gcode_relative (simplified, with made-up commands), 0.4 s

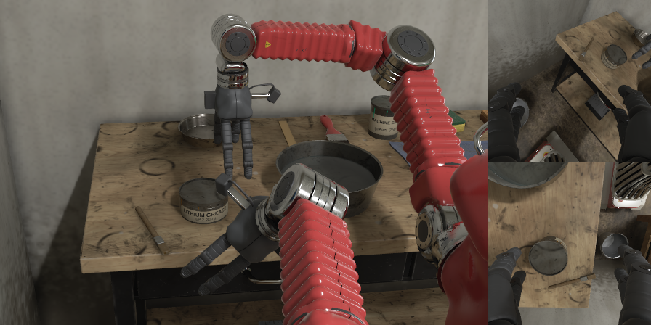R 398 -534 167, 0 1 -100, -5 100 1, 126, tips 18 -74 147, 18 74 147, -18 74 147, -18 -74 147. L 443 -218 184, 34 -62 -71, -67 -69 28, 126, tips 18 74 147, 18 -74 147, -18 -74 147, -18 74 147. Camera 531 543 758, -13 -86 -49, -99 13 2

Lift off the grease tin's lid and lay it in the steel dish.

T1 G91 G1 X27.2 Y-30.7 Z-33.1 A-0.2 B0.0 C0.9 S126.1
T2 G91 G1 X-12.2 Y-82.9 Z-52.6 A-11.1 B-15.4 C-13.5 S126.1
